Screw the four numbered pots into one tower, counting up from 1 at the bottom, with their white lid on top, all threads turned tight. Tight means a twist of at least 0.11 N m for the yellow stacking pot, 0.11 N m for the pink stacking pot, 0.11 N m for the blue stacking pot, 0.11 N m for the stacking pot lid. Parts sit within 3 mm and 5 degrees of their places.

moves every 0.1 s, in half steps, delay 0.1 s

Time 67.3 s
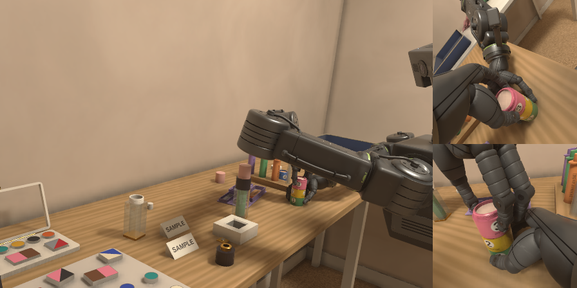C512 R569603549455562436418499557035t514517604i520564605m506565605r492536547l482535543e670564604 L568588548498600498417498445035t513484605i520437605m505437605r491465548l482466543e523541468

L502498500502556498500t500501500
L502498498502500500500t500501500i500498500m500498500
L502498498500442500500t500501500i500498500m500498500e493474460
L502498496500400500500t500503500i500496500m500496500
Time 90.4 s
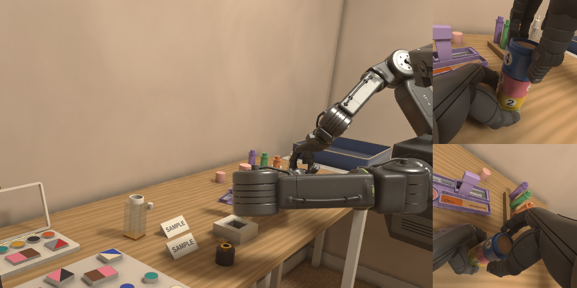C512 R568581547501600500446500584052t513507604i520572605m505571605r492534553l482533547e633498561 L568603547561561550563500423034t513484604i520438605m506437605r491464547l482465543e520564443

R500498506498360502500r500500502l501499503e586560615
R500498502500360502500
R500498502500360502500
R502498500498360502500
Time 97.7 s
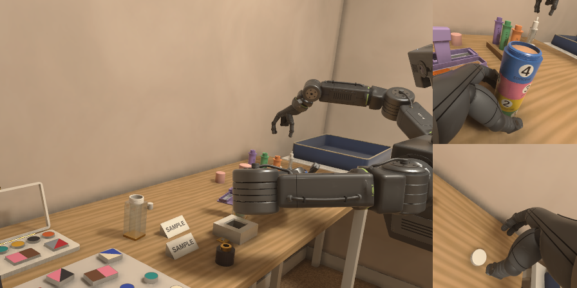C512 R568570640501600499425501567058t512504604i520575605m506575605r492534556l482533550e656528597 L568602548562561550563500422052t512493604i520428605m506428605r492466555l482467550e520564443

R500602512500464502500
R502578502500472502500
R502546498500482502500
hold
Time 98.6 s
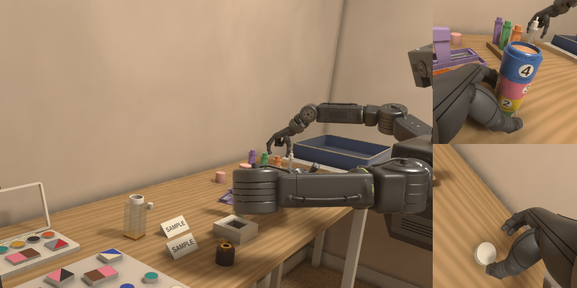C512 R568590644500600500411500546058t512504604i520575605m506575605r492534556l482533550e656540601 L568602548562561550563500422052t512493604i520428605m506428605r492466555l482467550e520564443

R500532502t500503500i500498500m500498500 L498502494500498502500
R502550504502500500500t500504500i500499500m500499500 L496504494
R502560504t501514500i499494500m500494500r500500499l500500499
R502558502t500502500i500497500m500497500r499500500l500499500
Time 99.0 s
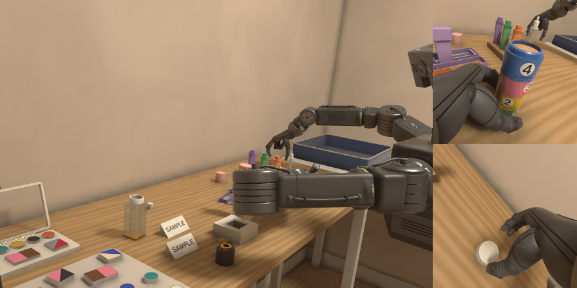C512 R568594645500600500411500546055t513506604i520574605m506574605r492534556l482533550e656542601 L568602547561561550563500423051t513493604i520429605m506429605r492466555l482467550e520564443

R502548500t500512499i500493500m500494499r500500499l500500499
R502530498500502500500t500496500i501500500m500501500r500500501l500500501
Ri500501500m500501500
hold
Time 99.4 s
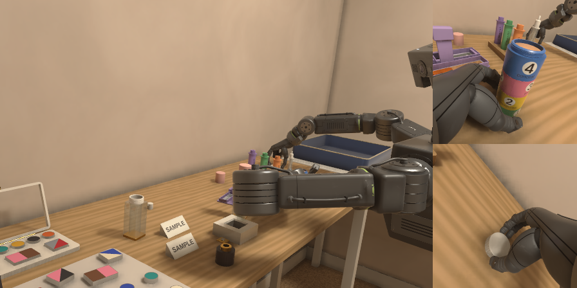C512 R568603645500600500411500546041t513515604i520568605m506569605r492534555l482533549e655546602 L568602547561562550563500423051t513493604i520429605m506429605r492466555l482467550e520564442

Rt500501500i500498500m500498500 Lt500498500i500502500m500502500
Rt500505500i500495500m500495500 Lt500494500i500505500m500505500
Li500505500
Rt500505500i500495500m500495500r500500499 Lt500495500i500505500m500505500
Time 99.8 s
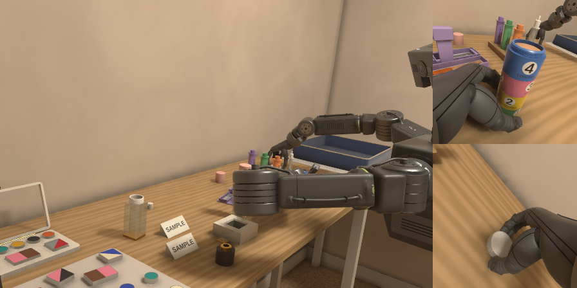C512 R568603645500600500412500547044t513511604i520568605m506568605r492534556l482533550e655546602 L568602547561562550563501423047t513491604i520431605m506431605r492466555l482467550e520564442

Rt500504500i500495500m500495500 Lt500496500i500505500m500505500
Rt500499500i500499500 Lt500496500i500505500m500502500
Rt500504500i500498500m500499500 Lt500501500i500502500m500499500
Rt501518496i499492498m499494498r500500498l500500498 Lt501489499i499504500m500505499r500500499l500500499
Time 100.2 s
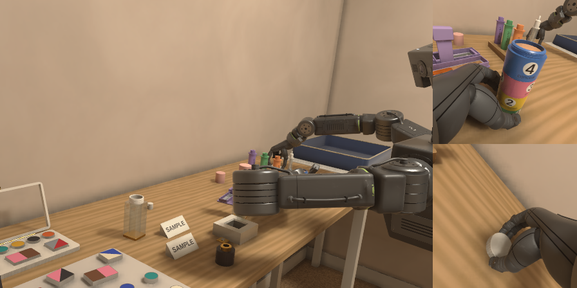C512 R568603645500600500412500547038t513513605i520564606m506563605r492534555l482533550e655546602 L568602547561562550563501423039t513487604i520437606m506435605r492466555l482467550e520564442

Rt502531491i498486497m499488496 Lt502476495i499511498m499512497r500500497l500500498
Rt503534488i498483496m499485495r500500497l501500498 Lt503465489i498517496m499517495
Rt503533488i498481495m500483494l501500498 Ll501500498
Rr500500498 Lt503466488i498519495m500518494r500500498l501500498
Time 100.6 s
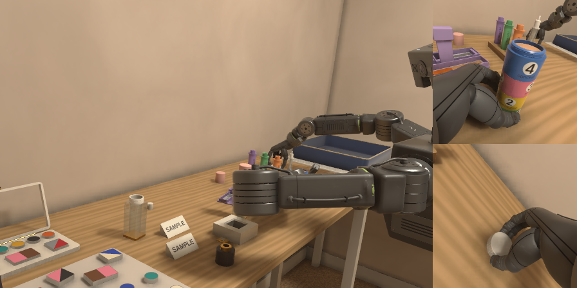C512 R568603645500600500412500547034t513517604i520564605m505563605r492534553l482533548e655546602 L568602547561562550563501423035t513485604i520437606m505437605r492466553l482467548e520564442

Rr500500498l500500498 Lr500500498
Rr500500498l500500498 Lr500500498l500500498
hold
Rr500500498l500500498 Lr500500498l500500498
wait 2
Rr500501499l500501499 Lr500499498l500499499
hold
R500498496
hold
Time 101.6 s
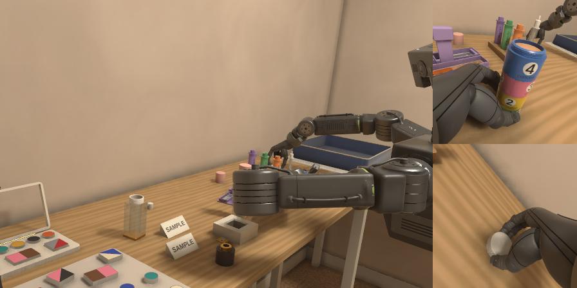C512 R568603645500600500412500547034t513517604i520564605m505563605r492534548l482534544e655546602 L568602547561562550563500423035t513485605i520438606m506437605r492466548l482466544e520564442

Rr499501499l500501499
hold
Lr500499499l500499499
hold
R502490498500496500500
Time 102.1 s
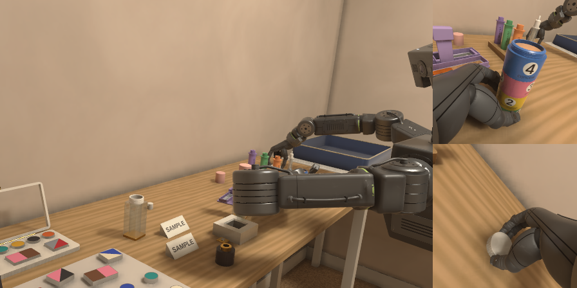C512 R568603645500600500412500547034t513517604i520564605m505563605r491535547l482535543e655546602 L568602547561562550563500423035t513485605i520438606m506437605r492465547l482465543e520564442

R502470498500484500500 L502502498
R502442498502472500500e498492498 L502504498
R502414498500462500500e490486496
R500392498500456500500e482480493
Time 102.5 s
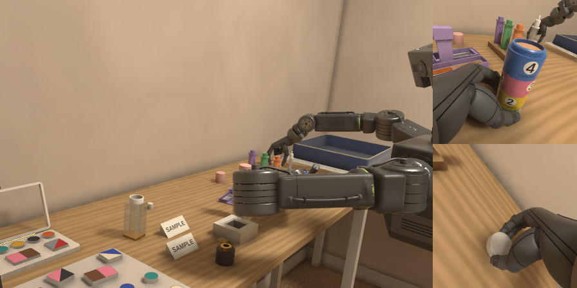C512 R568598645500600501408500538034t513517604i520564605m505563605r491535547l482535543e655546602 L568603547561562550563501423035t514485605i521438606m506437605r492465547l482465543e520564442

R500380498500452500500e470478489
R500372496500450500500e455474484
R500368492500448500500e435468476
R501370482500448500500
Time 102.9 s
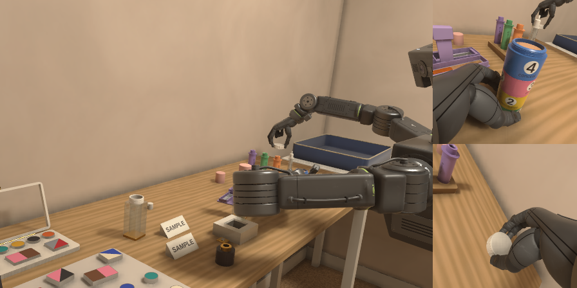C512 R568579645500600501401500513034t513517604i520564605m505563605r491535547l482535543e652542601 L568603547561562550563501423035t514485605i521438606m506437605r492465547l482465543e520564442

R501378460500448500500
R502392434500448500500
R503418408500450500500e502458488
R502444388500450500500e530462497
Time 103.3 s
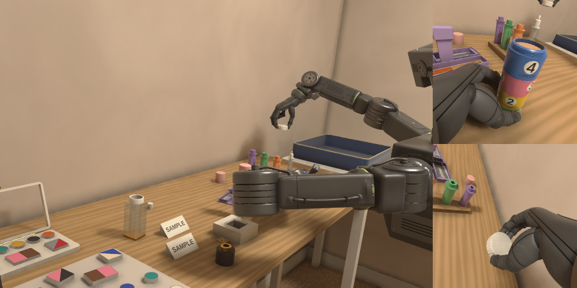C512 R568559639500600501401500483034t513517604i520564605m505563605r491535547l482535543e643536597 L568603547561561550563501423035t514485605i521438606m506437605r492465547l482465543e520564442

R504470376500450500500e544474504
R503488368498448498500e538484505
R503498366498450498500
R503502364498450498500
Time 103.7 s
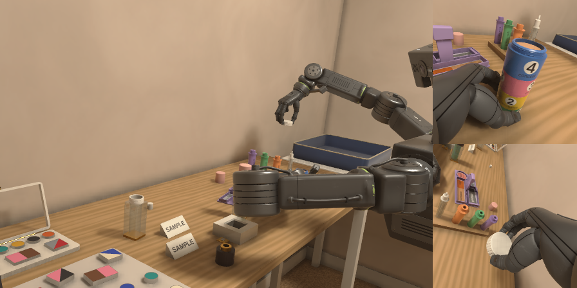C512 R568554619499600501410500456034t513517604i520564605m505563605r491535547l482535543e649531597 L568603547561562550563501423035t514485605i521438606m506437605r492465547l482465543e520564442

R503502364498450500500
R503502364498450500500
R503502364498448500500e494496496
R501502364498448498500e484492493
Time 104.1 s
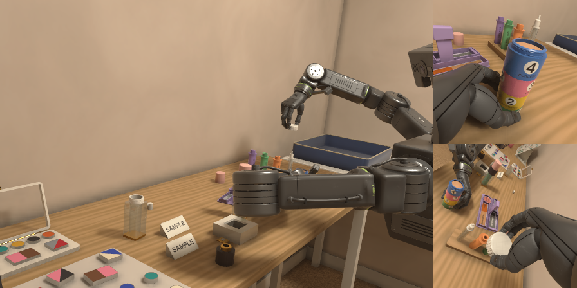C512 R568554597499600501426500432034t513517604i520564605m505563605r491535547l482535543e652530597 L568603547561562550563501423035t514485605i521438606m506437605r492465547l482465543e520564442

R501502362498450498500e478492491
R503502364500450500500e470492489
R503504364500450500500e466494487
R503510366498450500500e457496485 Lt501466487i498518495r499499500
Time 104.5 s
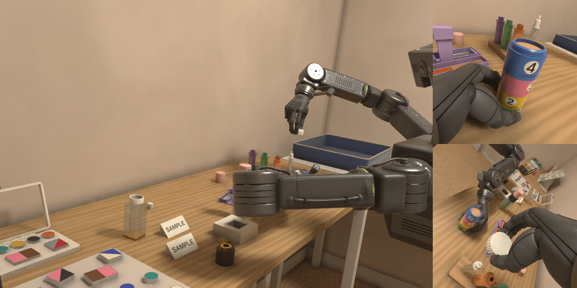C512 R568554575499600501449500414034t513517604i520564605m505563605r491535547l482535543e650529596 L568603547561561550563501423035t514485605i521438606m506437605r492465547l482465543e520564442

R503522368498450498500e451502486
R502542380498450498500e447512486
R503562402498450500500
R503576428498450500500
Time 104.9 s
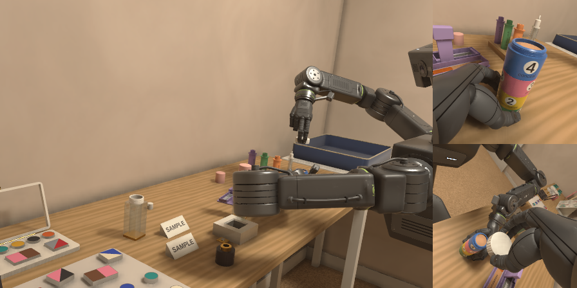C512 R568558555500600501475501403034t513517604i520564605m505563605r491535547l482535543e643528594 L568603547561561550563501423035t514485604i521438606m506437605r491464547l482465543e520564442

R502574456498456500500e458536495
R503562478500464500500e470524495
R504538490500478500500
R504518496 L502502500
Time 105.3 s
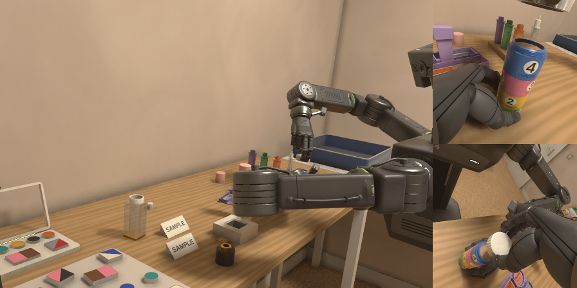C512 R568569548500600500499500400034t513517604i520564605m505563605r491535547l482535543e635533593 L568603547561561550563501423035t514485604i521438606m506437605r491464547l482465543e520564442

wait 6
R502500500
hold
hold
R502516502500504500500
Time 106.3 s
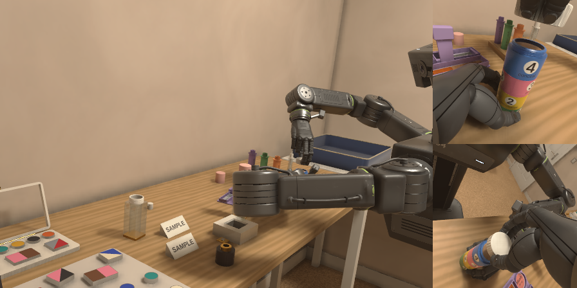C512 R568571547500600500502500400034t513517604i520564605m505563605r491535547l482535543e635534592 L568603547561561550563501423035t514485604i521438606m506437605r491464547l482465543e520564442

R500530504500508500500
R500536504500510500500
R500530504500514500500
R502520500500530500500e526498511
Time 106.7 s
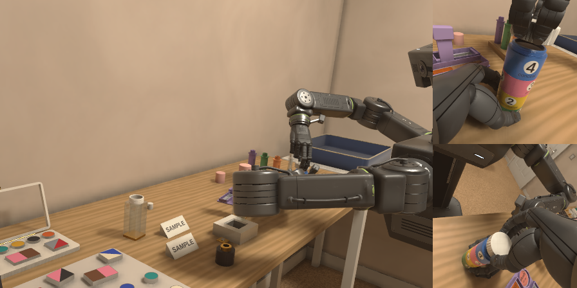C512 R568575548500600500498500400034t513517604i520564605m505563605r491535547l482535543e635536593 L568603547561561550563501423035t514485604i521438606m506437605r491464547l482465543e520564442

R504508498500552500500t504533488r500501499e540484513
R504502498502586500500e565464514
R504502498502612500500
R504502500500632500500e584418491
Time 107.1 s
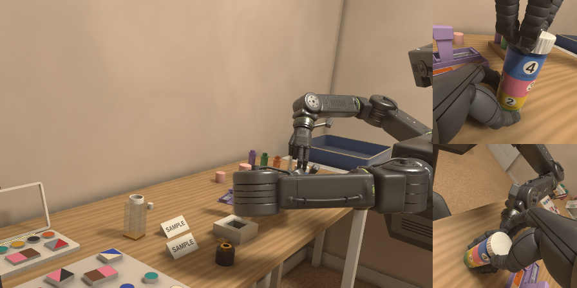C512 R568576548500600501466501406034t513517604i520563605m505563605r491536547l482535543e641534595 L568603547561561550563501423035t514485604i521438605m506437605r491464547l482465543e520564442

R504502502498638502500
R502502502498642504500e553350422
R502502500500640502500
R502502500500640502500
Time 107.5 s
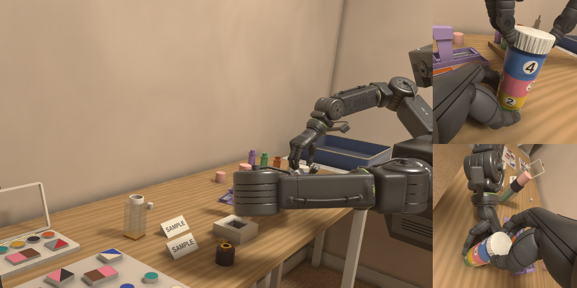C512 R568577548501600501410501457034t513516604i520563605m505562604r491536547l482535543e653518591 L568603547561562550563501423035t513485604i521438605m506437605r491464547l482465543e520564442

R502502500500638502500e474356321
R502502502502640502500e457416365
R502504500502640502500e437474426
R500502498502642502500e419512471
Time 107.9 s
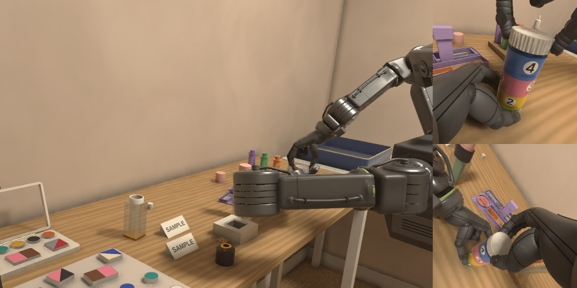C512 R568577547502600499405502532034t512517604i520563605m505563604r491536547l482535543e651493566 L568603547561561550563501423035t513485604i521438605m507437605r491464547l482465543e520564442

R500502496502644502500e405522471
R500504494502644502500
R500504492504642500500t504527492i498485497m500487497
R500504494502640498500t502511498i499494499m500495499
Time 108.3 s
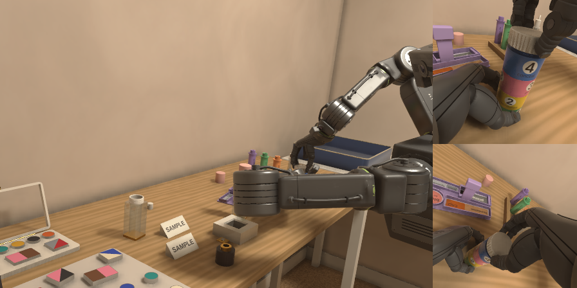C512 R568577547500600499458501591034t512516604i520563605m505563604r491536547l482535543e638495560 L568603547561562550563500423035t513485604i521438605m507437605r491464547l482465543e520564442

R500504496502636498500t500499500i500501500m500501500e420512399
R500504498502618498500t500499500i500501500e438506388
R498502500502592500500t501498500i500501500m500501500e456502385
R498500498502542500500t501498500i500502500m500501500
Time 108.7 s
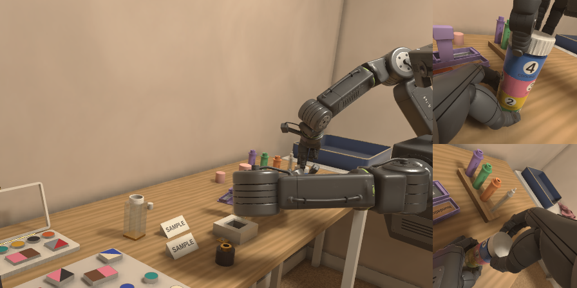C512 R568577547501600500529500596038t511514604i520565605m505565605r491536547l482535543e625496545 L568603547561561550563501423035t513485604i521438605m507437605r491464547l482465543e520564442

R500498498500490502500t501495500i500505500m500504500r500500501l500500501e504496500
R504498498500436500500t500492500i500508500m500508500r500499503l500499503e527498573
R506498498498398500500t500494500i500505500m500509500r500497504e544500613
R504498500498374500500t500497500i500501500m500504500r500499505l501498504
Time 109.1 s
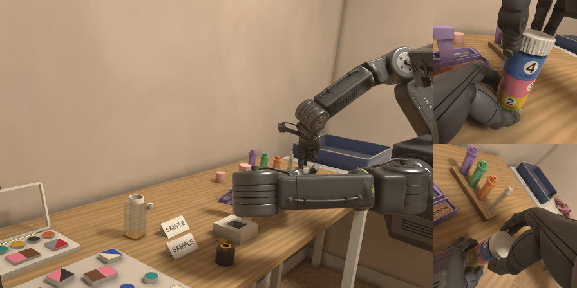C512 R567577547501600500522500598050t512508605i520571605m505572605r491535549l481534544e624496541 L568603547561561550563501423035t513485604i521438605m507437605r491464547l482465543e520564443

R502496502498364502500m500499500l500499502
R502498502500360502500m500496500r500500502e576520625
R502498502500360502500t500501500r500500502l500500501e579546641
R502498504500360502500
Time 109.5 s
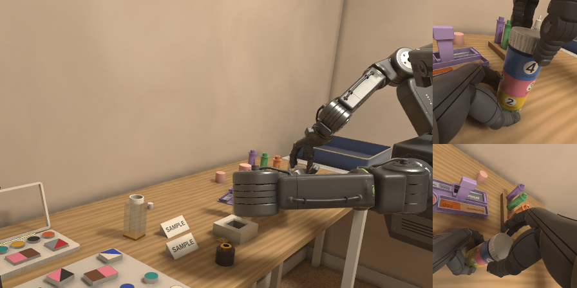C512 R567577547501600500448501586052t512507604i520571605m505572605r491534553l481533547e635496559 L568603547561561550563501423035t513485604i521438605m506437605r491464547l482465543e520564442

R502498506498360502500r500500502l501500501
R502498506498358500500l501500501e578578613
R504498506498358502500l500500501
R502496504498360502500r500500501l500500501
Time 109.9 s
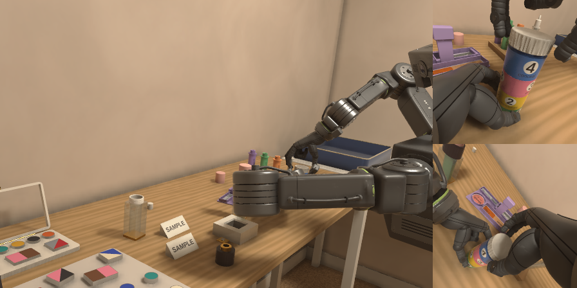C512 R568577548502600500403502522051t512507604i520571605m505571605r492534555l482533548e648507581 L568603547561562550563501423035t513485604i521438605m506437605r491464547l482465543e520564442

R502496500498360504500l500500501
R500498498498360502500
R500498496496358502500t500502500i500498500m500498500e459614543
R500498496496358500500t500506500i500497500
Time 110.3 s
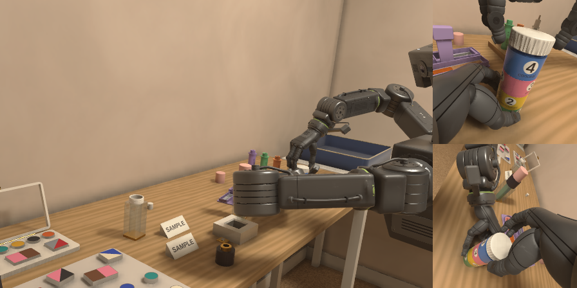C512 R568577548501600502415502447051t512508604i520571605m505571605r492534555l482533549e652524594 L568603547561562550563501423035t513485604i521438605m506437605r491464547l482465543e520564442

R500498496494360500500t500501500i500498500
R502498498494376500500t500504500i500497500m500498500e416562489
R502500500496400500500t501514498i499492499m500493499r500500498l501500499e429530480
R502500500498436500500t500502500i500499500m500499500r500499500l501500501
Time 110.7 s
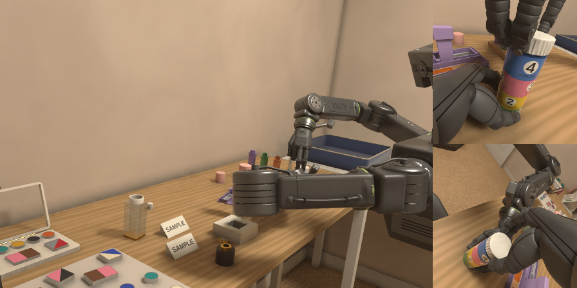C512 R568577548500600501474501403043t513512605i520567605m505568605r492534555l482533549e641539597 L568603547561562550563501423035t513485604i521438605m506437605r491464547l482465543e520564442

Rt500497500r500500501
R502498498500488500500m500502501r500500501l500500501
Rt500497500
Rt500499500
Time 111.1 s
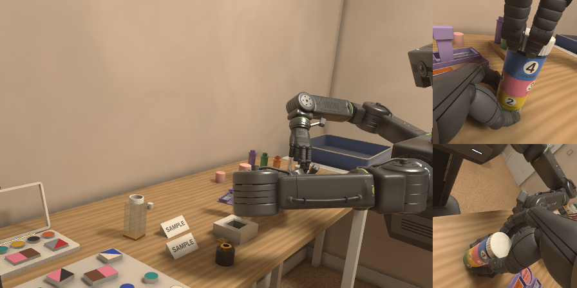C512 R568577548500600500495500400043t513512604i520567605m505568605r492534556l482533550e636540595 L568603547561561550563501423035t513485604i521438605m506437605r491464547l482465543e520564442

hold
R502500500500510500500t500505500i500495500m500495500
R502500498500532500500
R502500498500562500500t500505500i500495500m500495500e547480514
R502498498500596500500t500504500i500498500 Lt502466488i497518495m498517495
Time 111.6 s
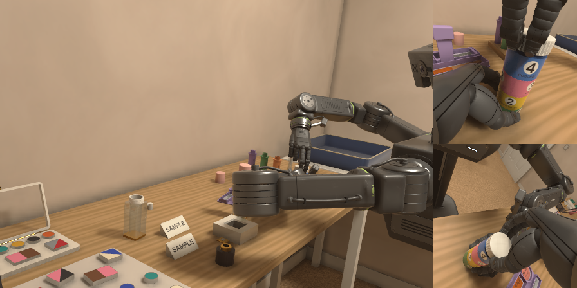C512 R568577548500600500486500401038t512513604i520564605m505563605r492534556l482533550e637540595 L568603547561561550563501423035t513485604i521438605m507437605r491464547l482465543e520564442

R502498500500620500500t502518497i499493499m500493498r500500498l500500498e580438507
R502498500500634500500t504530491i498487497m499487495
R502498502500640502500t505534488i498484496m499485494r500500497l501500498
R502498502500640502500t505534488i498482495m499483494l501500498e544366438
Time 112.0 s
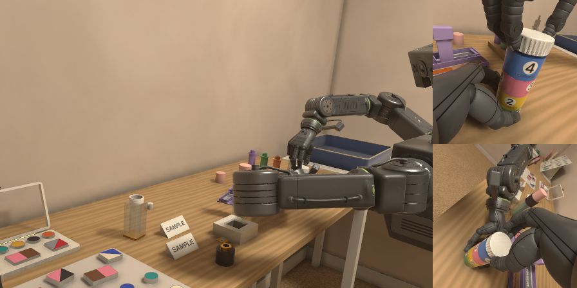C512 R568577548501600501428502431034t512516604i520563605m505562605r492534554l482533548e648531596 L568603547561562550563501423035t513485604i521438605m505437605r491464547l482465543e520564442

R502498502500640504500i498481495r500500498
R500498502500640504500r500500498l500500498
R500498502500642504500t504530490i498484496m501486495r500500498l500500498
R500498500502644502500t503527492i499486497m501488496r500500498e444404376
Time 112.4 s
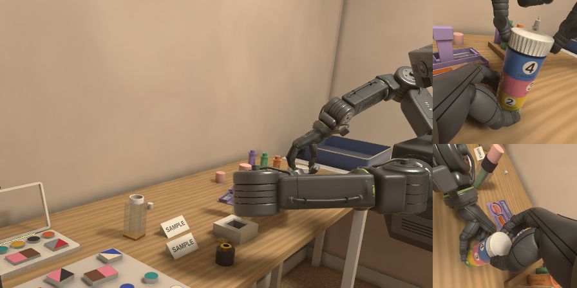C512 R568577548501600500400501502033t512516605i520563605m504561605r492533551l482533546e653509585 L568603547561561550563501423035t513485604i521438605m505437605r491464547l482465543e520564442

R502498498504644502500t503524494i499488498m501489497r500500498l500501498e424436389
R502498496504644502500t503522494m500490497r500500498e411468407
R502500496504642502500t503520495i499489498m500491497r500501498l500501498
R502500496504642500500t503518496i499490498e407494405
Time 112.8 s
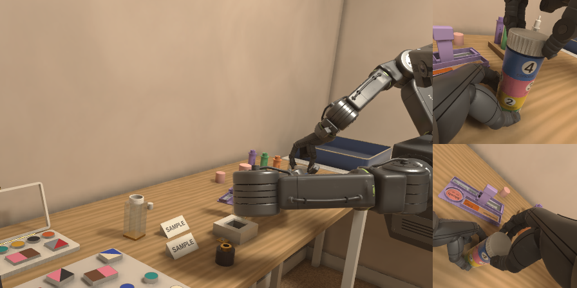C512 R568577548501600499433501574034t512516604i520563605m505562605r492533549l482534544e643497567 L568603547561561550563501423035t513485604i521438605m505437605r491464547l482465543e520564442

R502500496504642500500l500501499
R500500496502640498500t503521495i498488498m500490497r500501499e418502393
R500500498502628498500t502512498i499494499m500494499e432500382
R500498498502606498500t500501500i500499500m500499500r500500501l500499500e450498378
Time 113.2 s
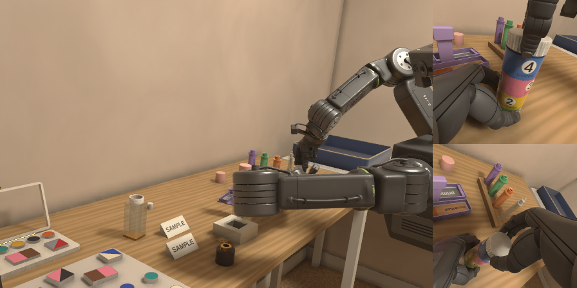C512 R568577548500600499505501600034t512515604i520563605m505562605r492535548l482535543e629496553 L568603547561561550563501423035t513485604i521438605m505437605r491464547l482465543e520564442

R500498498502568500500t500499500i500501500m500501500r500499501e469500407
R500498498502516500500t501499500i500502500m500502500e493500466
R502500498500462500500t501499500i500503500m500502500e515498535
R504500498500416500500t501498500i500503500m500502500e533504599
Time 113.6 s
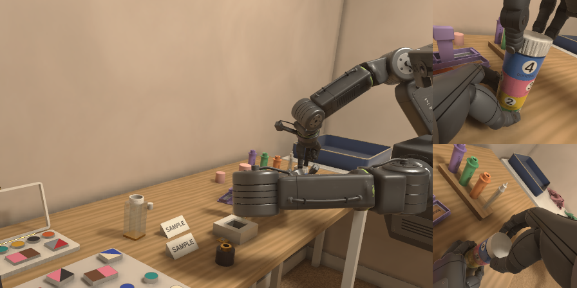C512 R568577547500600500538500593039t511513605i520565606m505564606r492534548l482534543e623496538 L567603547561561550563501423035t513485604i521438605m505437605r491464547l482465543e520564442

R504500498498384500500t501493500i500507500m500507500r500500502l500500502
R502498500498368500500m500508500r500500503
R502498502498362502500t500496500i500503500m500505500r500499503l501499505e576508611
R502498502500360502500t500499500m500501500r500501504e579534635
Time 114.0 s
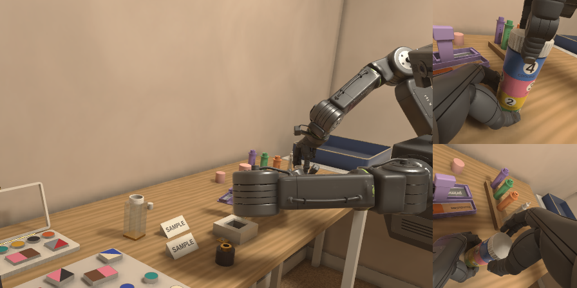C512 R568577547501600500476501597052t512507605i520571606m505572606r492534551l481534545e630496553 L568603547561561550563501423035t513485604i521438605m505437605r491464547l482465543e520564442

R502498504500360502500r500501503l500500503 L502504502498500500500
R502498506500360502500r500501503l500500501 L502504502
R500498506500360502500l500500502 Lt501466488i497519495m500517495
R500498504498358500500l500500501e570582604
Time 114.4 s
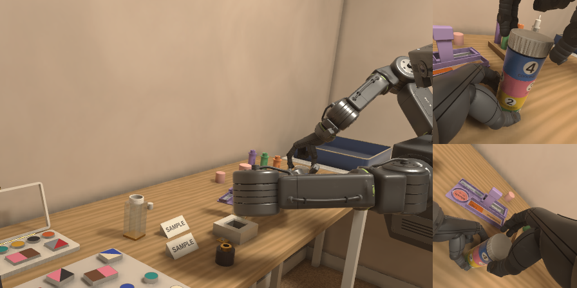C512 R568577548501600500414501551052t512507605i520571606m505572606r492534554l482533549e643502574 L568603547561562550563501423035t513485604i521438605m505437605r491464547l482465543e520564442

R500500502498358502500r500499501l500500501
R500498500498358502500
R502498498498360502500
R502498498498360502500
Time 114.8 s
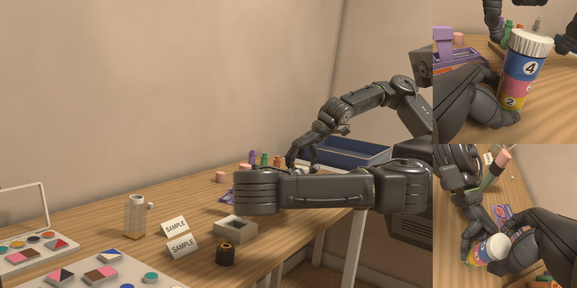C512 R568577548501600501404502473052t512507605i520571606m505572606r492534556l482533550e652516590 L568603547561562550563500423035t513485604i520438605m506437605r491464547l482465543e520564443

R502500498496358500500t500502500m500499500e449612536
R500500498494358500500t501512499i499495500m500494499r500500498l500500499
R500500496494366500500t500504500i500496500m500496500r499500500l501500500
R500500498494388500500t500509499i499495499m500495499r500500499e423546485
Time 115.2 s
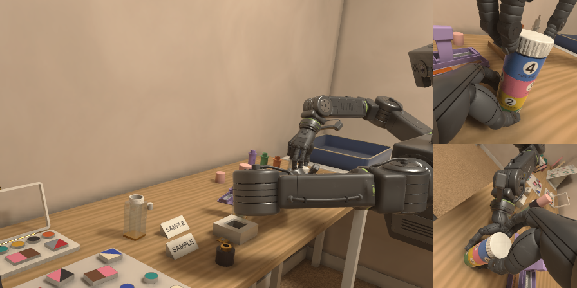C512 R568577548500600502451502413043t513513604i520569606m505568605r492533555l482533549e646535597 L568603547561562550563500423035t513485604i520438605m506437605r491464547l482465543e520564443

R502500498496428500500t501516497i499492499m500491498r500500498l500500498
R502498496498484500500t502527493i499487498m499487496l500500498e488492492
R502498496500540498500t502530490i499485497m499486496r500500497
R502498496500588498500t502532489i499483496m500484495l501500498e560456510
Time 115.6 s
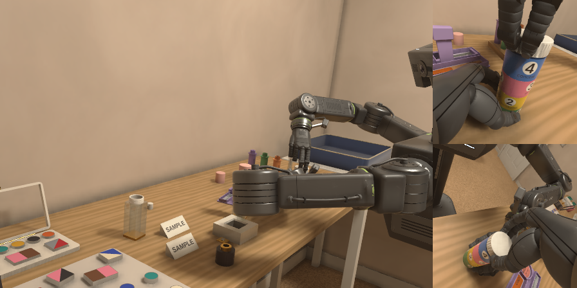C512 R568577548499600500484500401035t513517604i520564605m505564604r492533553l482533548e638540596 L568603547561562550563500423035t513485604i520438605m507437605r491464547l482465543e520564443

R502498500500620500500i498482496m500484495r500500498
R502498502500634500500i498483496r500500498l500500498
R502498502500640502500t504533488r500500498l500500498e565388468
R500498502498640502500m500485496r500500498
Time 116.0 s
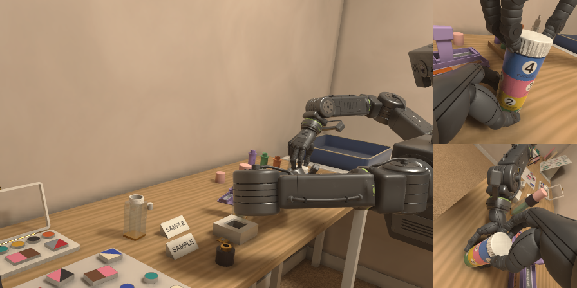C512 R568577548501600501428502431034t512516604i520563605m505563604r492533551l482533546e648531597 L568603547561562550563500423035t513485604i520438605m506437605r491464547l482465543e520564442

R500498502498642502500
R500498502498642502500r500501498l500501499e488364392
R500498502500644502500
R500500500502644502500e442404374
